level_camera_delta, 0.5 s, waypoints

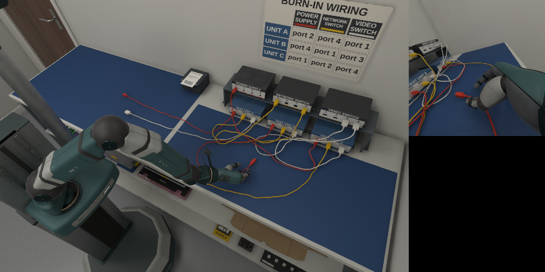R 70 922 544, 54 52 67, 78 0 -63, 16, tips 15 25 124, 15 68 125, 7 43 74. Base. Camera 1819, -8 78 62, 100 10 0

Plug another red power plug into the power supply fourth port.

R539515535500496500501t500500500i500500500m500500500
